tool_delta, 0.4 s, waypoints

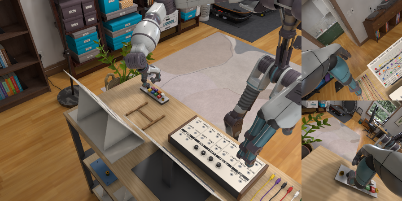R -6 899 1164, 0 100 0, 78 1 63, 10, tips 24 37 133, 26 80 136, 9 54 93. L 263 452 370, 0 100 0, 86 0 52, 119, tips 22 14 152, 30 -130 154, 6 -130 154. Base. Camera 936, -1 66 75, 100 1 0

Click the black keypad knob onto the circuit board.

R500500518500500500501t500499500i499500500m500501500 L500499501500500500500 B500500500
